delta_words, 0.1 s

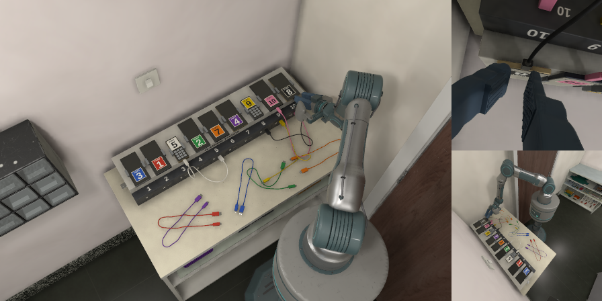R 266 1476 1052, -54 49 68, -82 -11 -57, 20. Base. Camera 2403, -3 88 48, 100 3 0

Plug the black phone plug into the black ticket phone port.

R right 11 up 16 near 29 ccw 2 tipright 14 B500500500
